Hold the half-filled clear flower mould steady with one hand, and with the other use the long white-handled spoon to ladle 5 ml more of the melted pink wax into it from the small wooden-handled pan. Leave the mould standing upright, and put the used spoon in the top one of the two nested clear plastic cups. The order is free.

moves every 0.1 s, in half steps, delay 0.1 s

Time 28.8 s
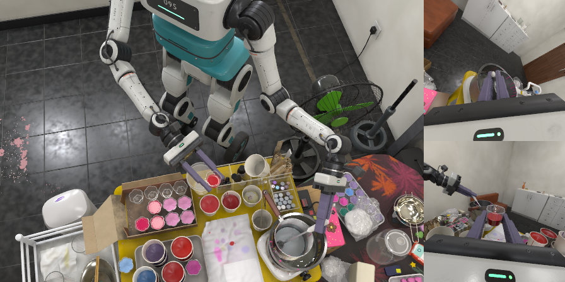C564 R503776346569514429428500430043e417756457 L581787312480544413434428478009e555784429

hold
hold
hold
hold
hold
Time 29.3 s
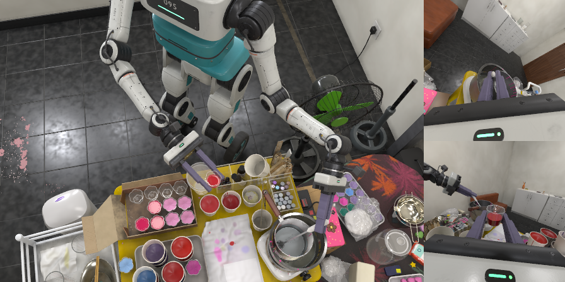C564 R503776346569514429428500430043e417756457 L581787312480544413434428478009e555784429

hold
hold
hold
hold
hold
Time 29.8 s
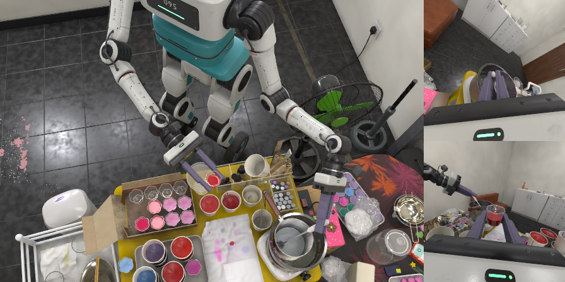C564 R503776346569514429428500430043e417756457 L581787312480544413434428478009e555784429

hold
hold
hold
hold
hold
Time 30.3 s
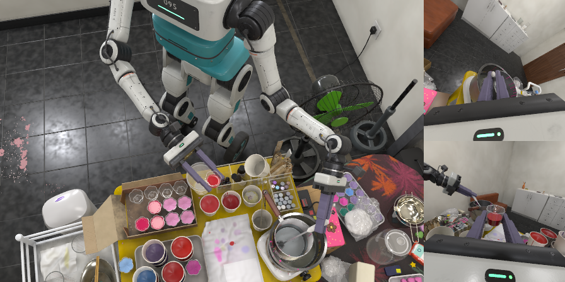C564 R503776346569514429428500430043e417756457 L581787312480544413434428478009e555784429

L495494498502502495500
L489488494503504488500
L484482489504504480500
L481478487506506475500
L478476486507508473500
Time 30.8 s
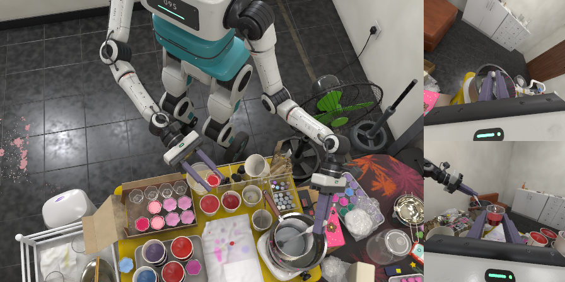C564 R503776346569514429428500431043e417756457 L577783310483550415424439479009e557782427

R500500500 L479476487508508474500
L483480490506506480500
L492490493502504490500
L520516500495504522500
L548538509487502554500e493506508
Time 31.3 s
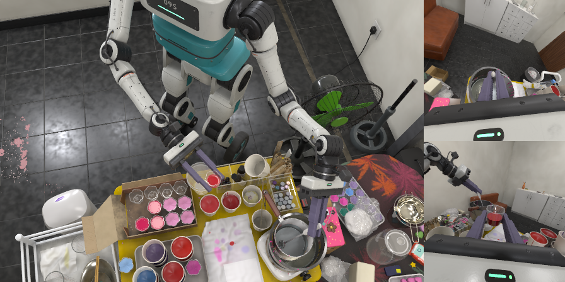C564 R503776346569514429428500430043e417756457 L574780308486556418416449480009e560780424

L564538515482500576500e492502497
L564524515479498586500e507490482
L551516512479498586500e514482472
L529516507481500581500e512478468
L517522503485500575500e517476470
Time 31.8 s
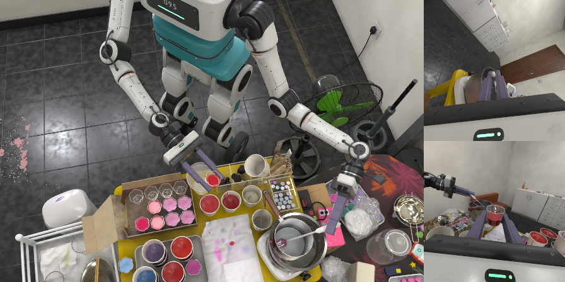C564 R503776346569514429428500430043e417756457 L590788312455511411482402496009e562777419

L508480503491500552500e507486482
L497414503496502521500e491502495
L458388510500518500500e488504499
L404402521501540493500e497498493
L368430528501552493500e496494486
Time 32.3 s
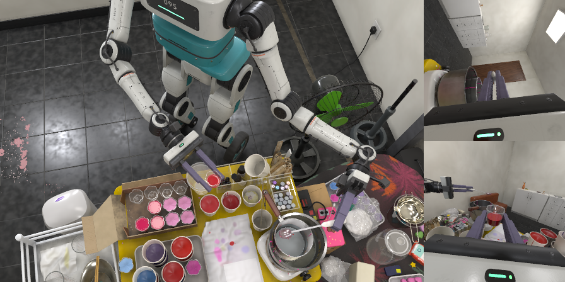C564 R503776346569514429428500430043e417756457 L585771314446497416504400501009e562775416

L349452535499558494500e490492483
L344470539498558495500
L349486539499554494500e490500493
L375496534499544494500e497500499
L415502525498530496500e505498502
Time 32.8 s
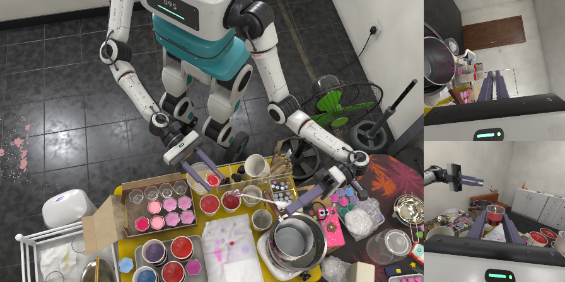C564 R503776346569514429428500430043e417756457 L545761323412502452498400501009e559775414

L454502514499518498500e508498503
L483502506
L496502502500502500500
hold
hold
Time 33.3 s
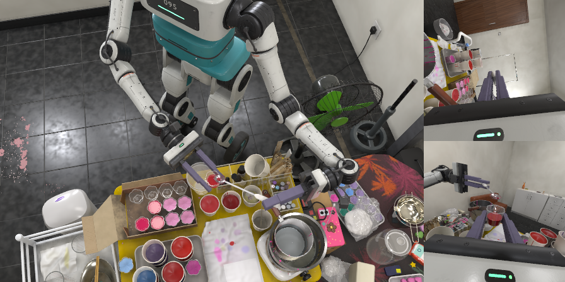C564 R503776346569514429428500430043e417756457 L536761325407502462497400502009e560774414

hold
hold
hold
hold
hold
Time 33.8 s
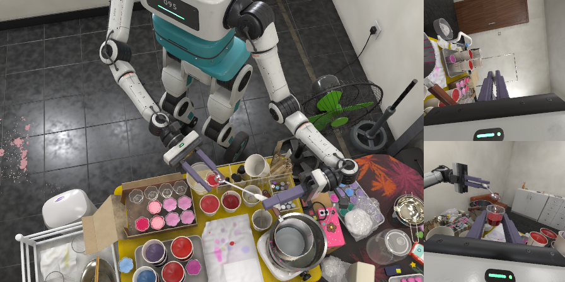C564 R503776346569514429428500430043e417756457 L536761325407502462497400502009e560774414

hold
hold
hold
hold
hold
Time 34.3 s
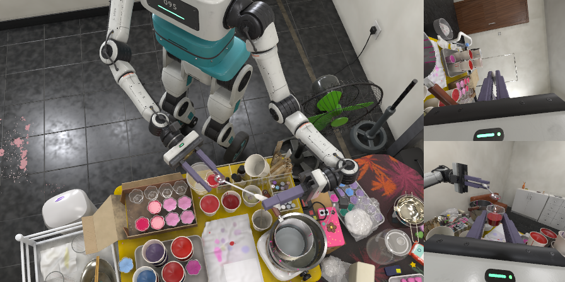C564 R503776346569514429428500430043e417756457 L536761325407502462497400502009e560774414

hold
hold
hold
hold
hold
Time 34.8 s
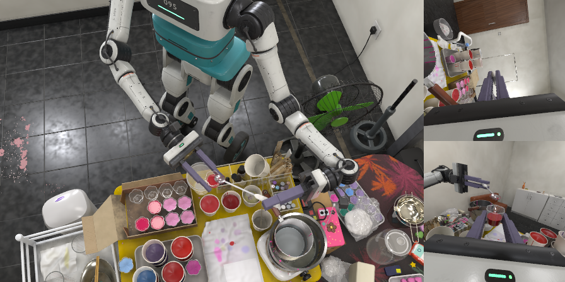C564 R503776346569514429428500430043e417756457 L536761325407502462497400502009e560774414

hold
hold
hold
hold
hold
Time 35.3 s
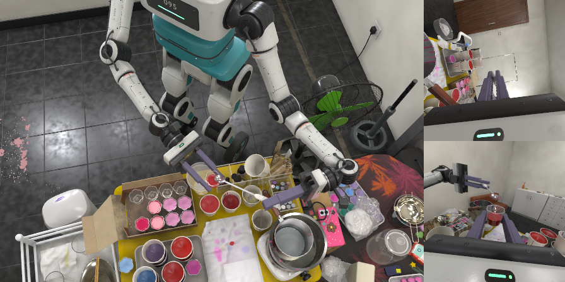C564 R503776346569514429428500430043e417756457 L536761325407502462497400502009e560774414

hold
hold
hold
hold
hold
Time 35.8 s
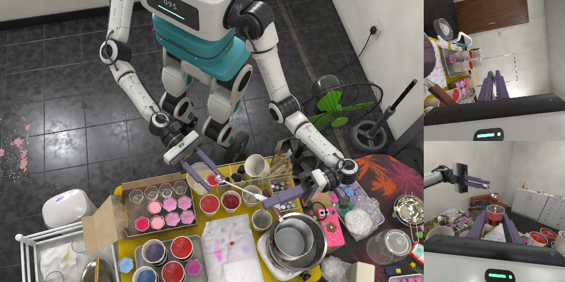C564 R503776346569514429428500430043e417756457 L536761325407502462497400502009e560774414

hold
hold
hold
hold
hold
